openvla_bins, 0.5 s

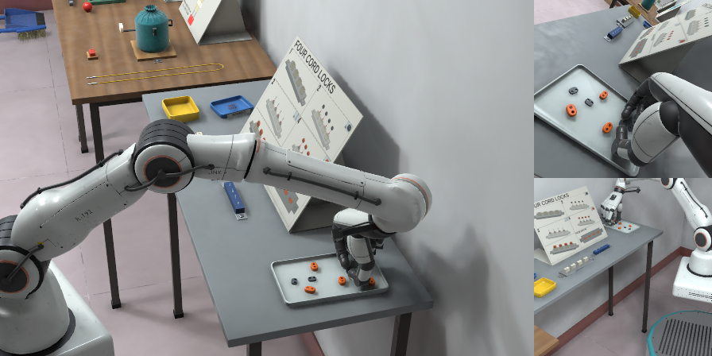R 167 191 1681, -2 84 55, -31 -52 79, 5, tips 24 47 155, 25 85 156, 8 62 106, -14 57 94, -30 56 85. Base. Camera 1077, 1 -84 -55

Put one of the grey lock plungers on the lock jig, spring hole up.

128 129 128 128 128 128 0 128 132 128 129 124 128 127 128 128 128 128 128 128 128 128 128 128 128
